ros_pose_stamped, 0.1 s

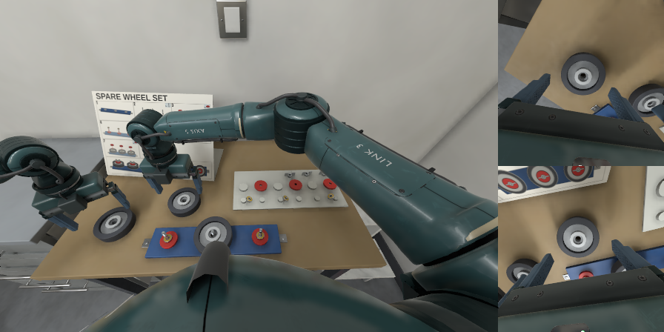R 442 138 87, 0 -1 -100, -17 -98 1, 110. L 401 342 75, 0 0 -100, 38 -92 0, 110. Base. Head -10 45. Camera 110 -14 483, 70 -12 -70, -17 -99 0
right_pose: {position: {x: 0.4424, y: 0.1384, z: 0.0867}, orientation: {x: 0.996, y: -0.088, z: 0.001, w: 0.004}}
right_gripper: {position: 0.1099}
left_pose: {position: {x: 0.4014, y: 0.3415, z: 0.0749}, orientation: {x: -0.981, y: -0.196, z: 0.000, w: 0.001}}
left_gripper: {position: 0.1100}
base: {forward: 0.0000, left: 0.0000, turn_left: 0.000}
head: {pan: -0.172, tilt: 0.781}

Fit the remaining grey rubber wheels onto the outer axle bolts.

right_pose: {position: {x: 0.4486, y: 0.1428, z: 0.0714}, orientation: {x: 0.998, y: -0.066, z: -0.002, w: -0.002}}
right_gripper: {position: 0.1100}
left_pose: {position: {x: 0.4017, y: 0.3415, z: 0.0711}, orientation: {x: -0.981, y: -0.196, z: 0.000, w: 0.001}}
base: {forward: -0.0002, left: 0.0000, turn_left: 0.000}
